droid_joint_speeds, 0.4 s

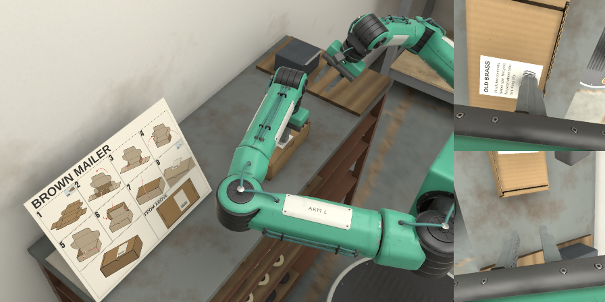R joints 83 39 -58 122 78 -101 -18, 530 -120 990, 40 19 -90, 91 4 41, 30. L joints 93 27 -83 103 94 -94 -11, 544 52 895, 0 -6 -100, -100 -4 0, 0. Torso joints 479. Base. Camera 84 925 1891, 41 -54 -74, -79 -61 0

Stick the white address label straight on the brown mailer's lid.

[0.00, 0.00, 0.00, 0.00, 0.00, 0.00, 0.01, 0.73, 0.05, 0.33, 0.26, 0.13, 0.22, -0.01, -0.15, 0.73, 0.000, 0.000, 0.000, 0.000]
